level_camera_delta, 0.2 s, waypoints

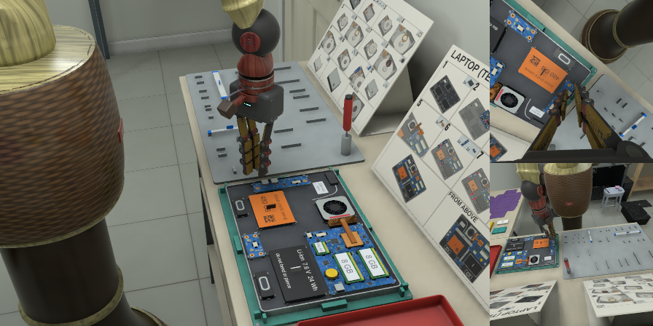R -3 614 897, -2 100 4, -78 -4 62, 15. Camera 1539, -3 56 83, 100 5 0

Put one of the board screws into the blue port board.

R503501550498535499500
